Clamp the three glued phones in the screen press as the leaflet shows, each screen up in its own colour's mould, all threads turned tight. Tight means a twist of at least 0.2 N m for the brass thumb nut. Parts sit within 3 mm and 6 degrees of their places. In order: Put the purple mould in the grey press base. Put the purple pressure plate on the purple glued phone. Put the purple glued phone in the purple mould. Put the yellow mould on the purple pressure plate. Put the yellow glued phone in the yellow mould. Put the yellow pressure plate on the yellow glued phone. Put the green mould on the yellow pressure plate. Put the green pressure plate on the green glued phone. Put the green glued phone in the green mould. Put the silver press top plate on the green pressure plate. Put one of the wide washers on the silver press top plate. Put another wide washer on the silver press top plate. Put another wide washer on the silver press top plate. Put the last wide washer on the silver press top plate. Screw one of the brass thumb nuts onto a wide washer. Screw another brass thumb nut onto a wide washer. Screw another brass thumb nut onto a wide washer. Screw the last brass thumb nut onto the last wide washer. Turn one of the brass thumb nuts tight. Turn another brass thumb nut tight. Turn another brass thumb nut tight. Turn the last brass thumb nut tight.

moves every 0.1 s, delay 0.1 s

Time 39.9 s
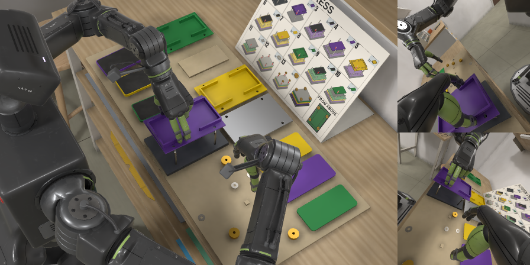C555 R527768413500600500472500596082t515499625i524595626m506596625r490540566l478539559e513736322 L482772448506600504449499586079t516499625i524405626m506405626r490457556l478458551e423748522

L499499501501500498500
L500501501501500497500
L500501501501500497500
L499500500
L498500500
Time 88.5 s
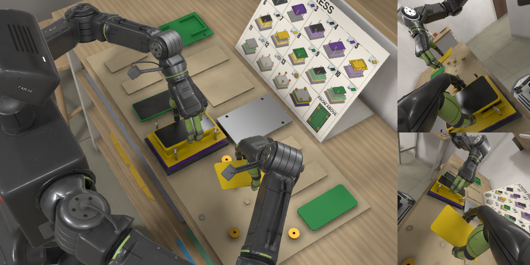C555 R528769412500600500473500596066t515506625i523587625m507588625r490543556l478541551e512736322 L489782452501599489449509585066t515496625i524414626m506414625r490457556l478458551e419754522

hold
L499501499500500499500
L500504499499500499500
L500506499t502468497i499515499m499515497
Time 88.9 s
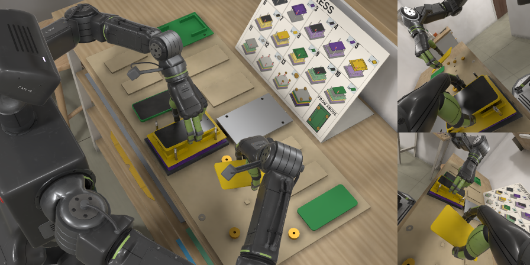C555 R528769412500600500473500596066t515506625i523587625m507588625r490543556l478541551e512736322 L489782452501599489449510585066t515496625i524414626m506414625r490457556l478458551e419754522

L499505500
L499502502
L500500504t502464495i499517499m500517497
L500499505t502462494i499518498m500518496
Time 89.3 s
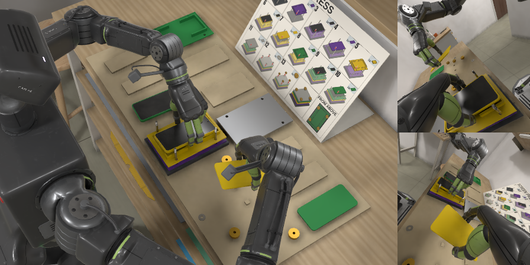C555 R528769412500600500473500596066t515506625i523587625m507588625r490543556l478541551e512736322 L489785452502599489449511585066t515496625i524414626m506414625r490457556l478458551e419756521

L500499505501500500500t502461494i499519498m500519496
L499500503504500500500t502461493
L499502501506500500500t502462494i498519498
L499503500507500500500
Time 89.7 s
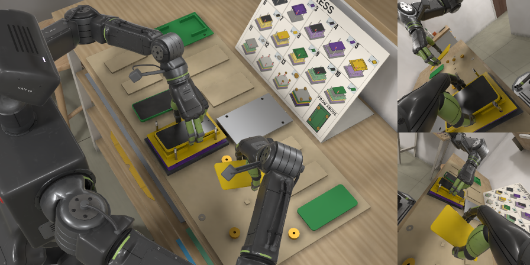C555 R528769412500600500473500596066t515506625i523587625m507588625r490543556l478541551e512736322 L490785453501600492449508586066t515495625i524414626m507414625r490457556l478458551e419755521

L499503500506499500500t502464495i498518498m499519496
L499505500504499500500t502465495m499518496
R499499501 L498504499503500500500t502466495i499517498
L498502499m499517496
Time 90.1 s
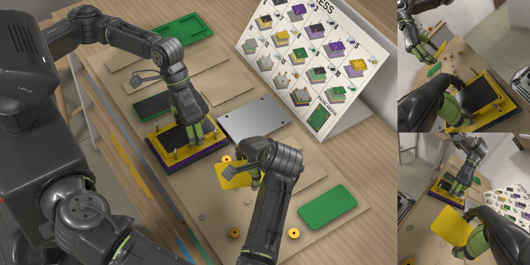C555 R528769412500600500473500596066t515506625i523587625m507588625r490543556l478541551e512736322 L490787453501600499449501586066t515495625i524414625m506414625r490457556l478458551e421754521

Lt502467496
Li499516499
hold
hold
Lt502465495i499517499
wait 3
L499499501t501482499i499509500m500509499
Lt499500500i500501500m500501500
Lt500502500i500498500m500498500
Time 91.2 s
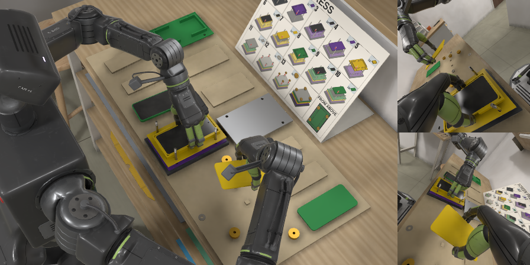C555 R528769412500600500473500596066t515506625i523587625m507588625r490543556l478541551e512736322 L490788453501600500449500586066t515495625i524414626m506414625r490457556l478458551e422754520

Lt500504500i500496500m500496500
Lt500509500i500488500m500488500r500501502l500501501
Rt502528497i500487500m499487498 Lr500500504l501503503
Lt500504500i500494500m500494500r500501503l501502505
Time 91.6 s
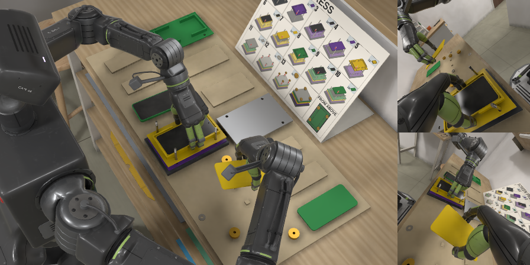C555 R528769412500600500473500596066t515506625i523587625m507588625r490543556l478541551e512736322 L490788453501600500449500586079t515501625i524407626m506408625r490457556l478459551e422754520

Lr500502506
L499494500t500499500r500502505l500500502
Rt502529496i499487499m500486498 L498486500r500501505l500499503
R494499504 L498474500r500500502
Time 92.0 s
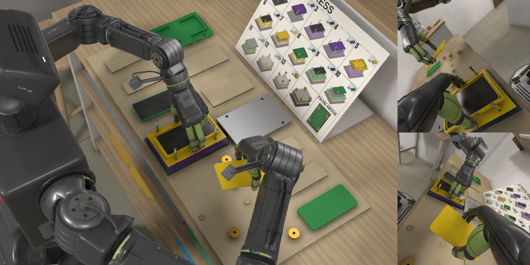C555 R528769412500600500473500596066t515506625i524587626m506588625r490543556l478541551e512736322 L490787453501600500449500586089t515505625i524401626m506402625r490460563l479461556e422754520

R488499511501498499500e503498505 L498462500r500500502l500500502
R479499521502496498500t502528497 L496460508500499500500
R470498530503495497500t502526497i499488500m499487498 L491467523500497500500
R464500536504494496500t502525498i499489500m499488498 L486479536500495500500l501500501
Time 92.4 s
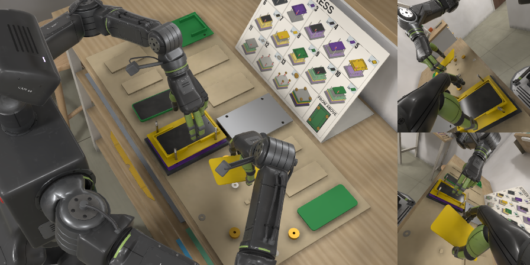C555 R523769417501600501470499595066t515506624i524587625m507588625r490543556l478541551e514736324 L489773454501600501448500585089t515505625i524401626m506402625r490460566l478461559e424747522

R462500538505493496500t502524498 L483491544499494501500
R462499538505493497500 L482499546499493501500e461495515
R462499538504493497500t501524498 L483501547500493500500
R463500537504493497500t501526497e509502538 L483501546500494500500
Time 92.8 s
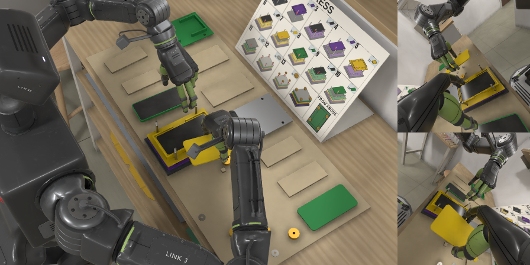C555 R508769434506599508460495592067t516506625i524587625m506587625r490543556l478541551e518738336 L483768472500600500440501580089t515505625i524401626m506402625r490460566l479461559e409744529

R462501537505493497500e507502539 L483502546500494500500
R468507531505494498500e504505532 L483501544500493500500
R478518521503496499500e500513523 L484501542500494501500
R489525511502498499500e498517510 L487500535500495501500
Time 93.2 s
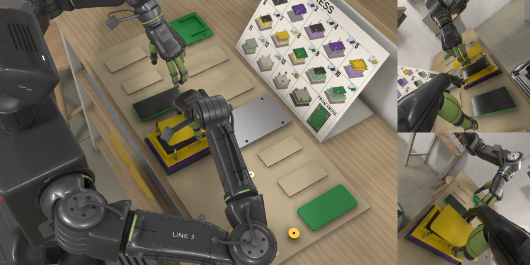C555 R493771450509598515451492587066t516506624i524587625m506588625r490543556l478541551e521740353 L476769493501600499433501574089t515505625i524401626m506402625r490460566l479461559e392742532

R496524503t500525498 L491500524501496500500
R499516499 L495499513501498500500
R500506498 L498499504
hold
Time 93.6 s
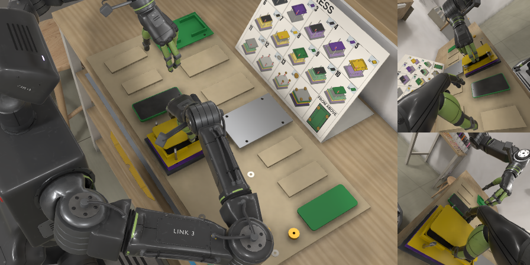C555 R489780454510598516449491586067t516506625i524587625m506588625r490543556l478541551e520746355 L471770504501600500429501570089t515505625i524401626m506402625r490460566l479461559e385741532

R500499499t500528496i499487499m500487498
Rt500529496m500486498
hold
Rt501528497
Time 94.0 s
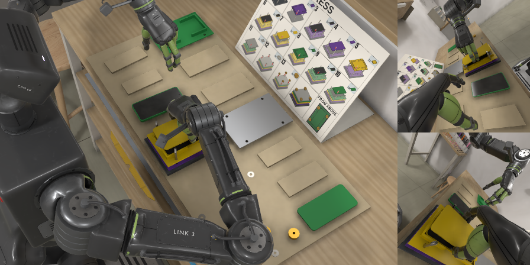C555 R490781454510598516449491586066t514506624i524587625m506588625r490543556l478541551e520746355 L471770505500600500429500570089t515505625i524401626m506402625r490460566l479461559e385741532

Rt501526497i499488500m500487498
hold
Rt501525498i499489500m500488499
Rt502524498
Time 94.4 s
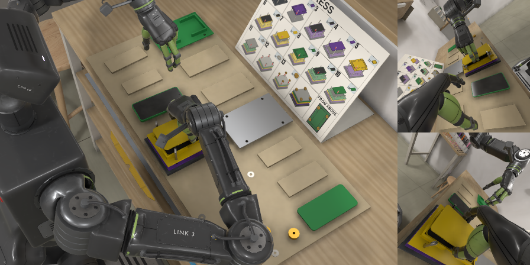C555 R490781454510598516449491586066t514506624i523587625m506588625r490543556l478541551e520746355 L471770505500600500429500570089t515505625i524401626m506402625r490460566l479461559e385741532

hold
Rt502526497m500487498
R501499498i499488500 L500498498
hold
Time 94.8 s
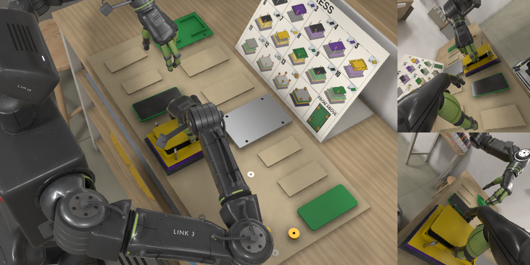C555 R490781454510598516449491586066t515506624i523587625m507588625r490543556l478541551e520746355 L471770505500600500429500570089t515505625i524401626m506402625r490460566l479461559e385741532

R500499498
hold
L500499499
hold
R499502499
R498505498501500500500
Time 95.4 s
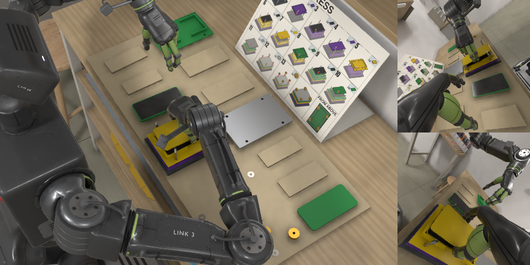C555 R490781453510598516449491586066t515506624i523587625m507588625r490543556l478541551e520746355 L471769505500600500429500570089t515505625i524401626m506402625r490460566l479461559e385741532

R498507498
R500507498
R502504499
R503501499
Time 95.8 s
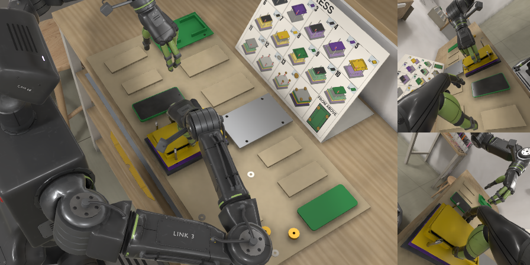C555 R490785453510598517449490585066t515506624i523587625m507588625r490543556l478541551e520748354 L471769505500600500429500570089t515505625i524401626m506402625r490460566l479461559e385741532

R505499498
R505499498
R502501498499500498500
R500502499497500495500
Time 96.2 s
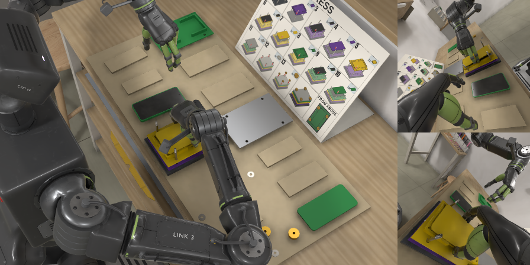C555 R491785453510598517449490585066t515507624i524588625m507588625r490543556l478541551e520748353 L471769505500600500429500570089t515505625i524401626m506402625r490460566l479461559e385741532

R499502500496500494500
R499502500497500494500
R498502500498501496500
R498501499498500498500t500525498
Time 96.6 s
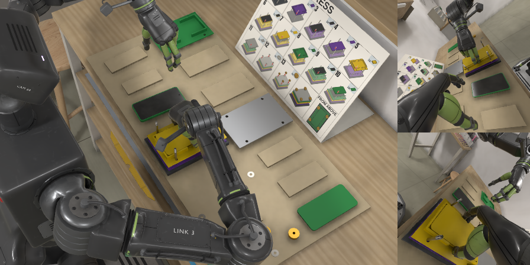C555 R491786453517598513448498586066t516507624i523588625m507588625r490543556l478541551e520747356 L471769505500600500429500570089t515505625i524401626m506402625r490460566l479461559e385741532

hold
hold
Rt501527497
Rt501530496i499486499m500485497
Rt501531495i499485499
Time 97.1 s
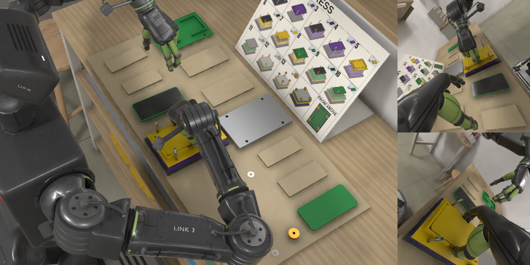C555 R491786453519598511448500586067t515507625i523588625m507588625r490543556l478541551e520746358 L471769505500600500429500570089t515505625i524401626m506402625r490460566l479461559e385741532

hold
Rt501530496
Rt501528497i500487500m499486498
Rt501526497m499487498
Rt501525498i500489500
Rt501518499i500491500m500491499
R499501499t500506500i500497500m500497500
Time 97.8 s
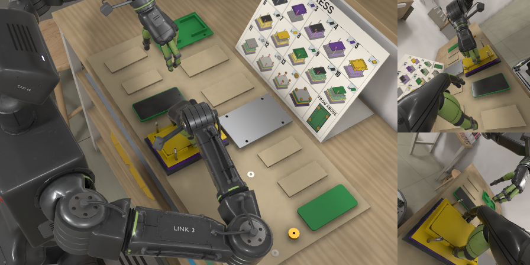C555 R491786453519598511449500586067t515506625i523587625m506588625r490543556l478541551e520746358 L471769505500600500429500570089t515505625i524401626m506402625r490460566l479461559e385741532

Rt500499500i500501500m500501500
Rt500497500i500504500m500503500
Rt500496500i500505500m500505500
Rt500494500i500508500m500507500r500500503l500500503
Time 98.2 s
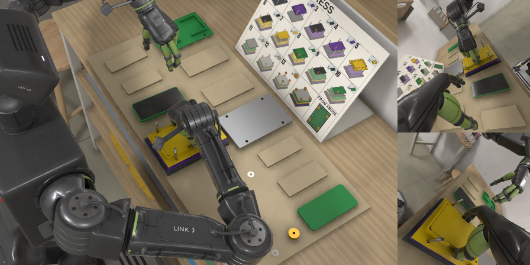C555 R491786453519598511448500586072t515503624i523589625m506590625r490543556l478541551e520746358 L471769505500600500429500570089t515505625i524401626m506402625r490460566l479461559e385741532

Rt500496500i501509500m500504500r500499504l500499503
Ri501508499m500501500r500498507l501498506
R500498499t501501500i501504499r500499504l500499503 L500499500
R500490499r500500503l500500503 L500500508500501500500
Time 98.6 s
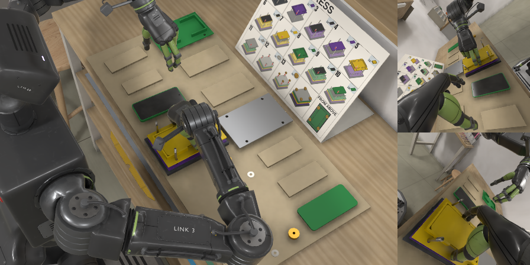C555 R491787453519598511448500586083t514498624i524597625m506595625r490541560l478540555e520746358 L471769505500600500429500570089t515505625i524401626m506402625r490460566l479461559e385741532

R500480499t500501500i500498500r500500502l500500502 L501502518501503499500
R500468498i500496501r500500502 L503504531501505499500
R502461496500501500500i500496501r500500502 L504505541501507499500
R511464487499503502500l501500501 L505505545502508498500
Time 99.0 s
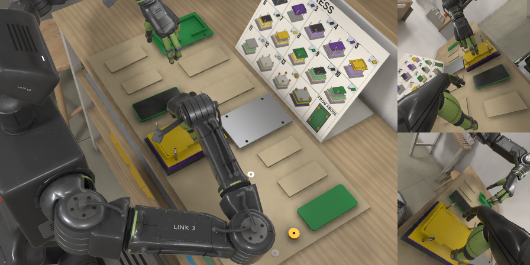C555 R491776453519598511449500586081t515499624i524596625m506595625r490541564l478540558e521742358 L473771516501600500433501574089t515505625i524401626m506402625r490460566l479461559e386741532

R521473476498504504500r500499501 L505506547502508498500
R529486468498506504500e497490466 L505506547502508498500
R533497465498507505500l500499501e494495462 L505506547502507498500
R533501464497507505500 L505508546502507498500
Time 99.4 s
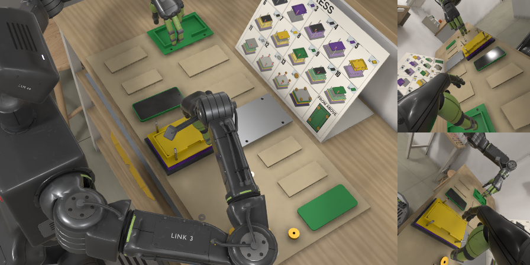C555 R501767442515599507455500589080t515499624i524595626m506595625r490540566l479540559e521736349 L475774537505600502442501582089t515505625i524401626m506402625r490460566l479461559e393742532

R533502464497507505500 L505511541502507499500
R533501464498506505500 L503514525
R533501464498506506500 L501515510502502500500
R531501466498507505500 L499509502
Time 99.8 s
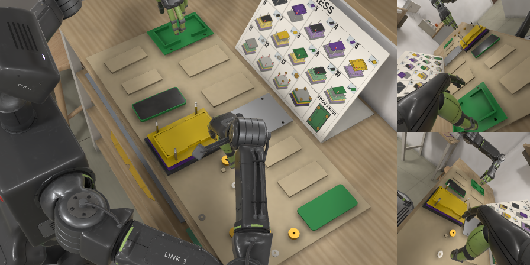C555 R516768426507600503464500593080t515499624i524595626m506595625r490540566l479539560e517736332 L477781552506600502449501586089t515505625i524401626m506402625r490460566l479461559e406740530

R529500469498506504500
R522500475499504504500
R515500483499503503500
R507500492499502501500
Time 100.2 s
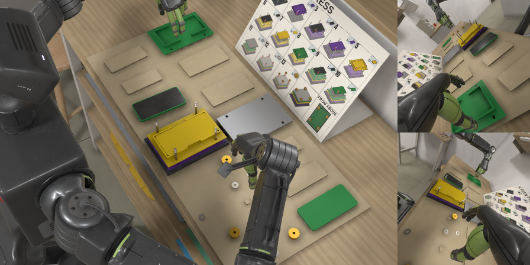C555 R527769414500600501472499596080t515499624i524594626m506595625r490540566l479539560e513736323 L477782552506600503449500586089t515505625i524401626m506402625r490460566l479461559e406741530

hold
hold
R499499499
hold
hold
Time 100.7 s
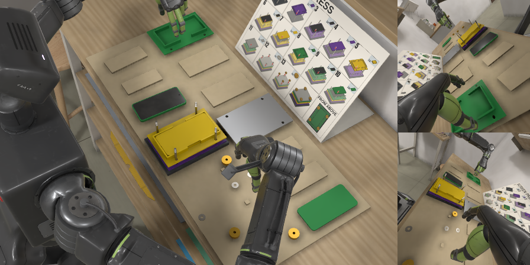C555 R528769412500600500473500596080t515499624i524594626m506595625r490540566l479539560e512736322 L477782552506600503449500586089t515505625i524401626m506402625r490460566l479461559e406741530

hold
L499507500
L498515500500499500500
L498520499
L498521499
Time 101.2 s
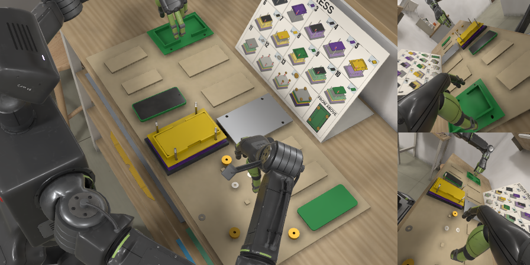C555 R528769412500600500473500596080t515499624i524594626m506595625r490540566l479539560e512736321 L477786552506600503449500586089t515505625i524401626m506402625r490460566l479461559e406743530

L499518499
L499512500
L499505500
L499501499
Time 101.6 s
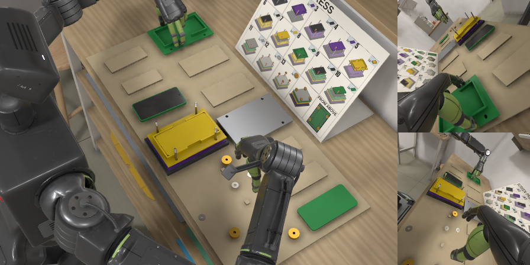C555 R528769412500600500473500596080t515499624i524594626m506595625r490540566l479539560e512736322 L476793552506600503449500586089t515505625i524401626m506402625r490460566l479461559e406746529

Li500499500m500501500
Lt500495501i499501500m500503500r500500499l500500499
Lt500488502i499505501m500506500r500500497l500500497
Lt501474502i499512502m500513500
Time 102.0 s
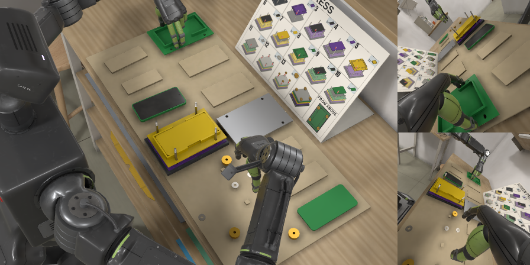C555 R528769412500600500473500596080t515499624i524594626m506595625r490540566l479539560e512736322 L476794552506600503449500586089t515505625i524401626m506402625r490460566l479461559e406746529

Lt502460497i499519501m500519498r500500497l500500498
Lt503461495i499518500m500518498r500500497l501499498
L500499499t503462494i499517500m500519497r500500497l501499498
L500491499500500500500i499518500m500520497r500500497l500499498
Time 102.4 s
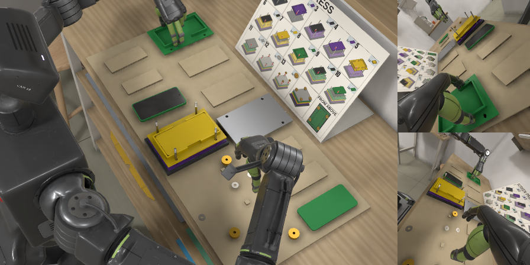C555 R528769412500600500473500596080t515499624i524594626m506595625r490540566l479539560e512736322 L476794553506600504449500586071t514495626i523408627m506408625r490460562l479460556e406746529

L500479499t502462494r500500497l500500498
L499462499l500500498e498483505
Re501497501 L499451496r500499497l500499498
L499450485
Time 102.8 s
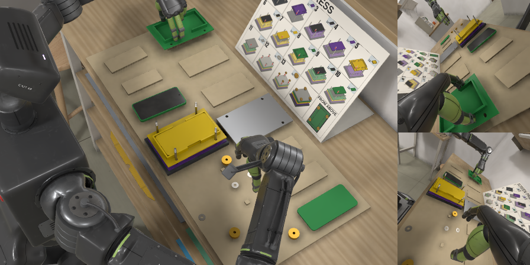C555 R528769413500600500473500596080t515499624i524594626m506595625r490540566l479539560e512736322 L476786553506600504449500586071t515494626i523408627m506408625r490460559l479459553e405742530

L500458473
L502474460r499499499l500500499
L502488450
L502496446
